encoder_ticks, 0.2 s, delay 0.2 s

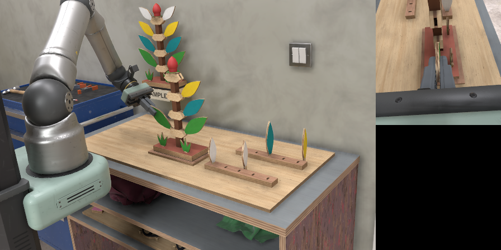R joints -36 52 -3 90 -42 79 -32, 516 136 150, 1 -83 -56, -100 0 -1, 4. Torso joints 558. Base. Camera -467 -902 593, 70 63 -33, 65 -76 -8
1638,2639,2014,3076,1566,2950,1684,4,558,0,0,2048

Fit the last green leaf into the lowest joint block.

1645,2641,2010,3089,1561,2933,1688,0,558,0,0,2048
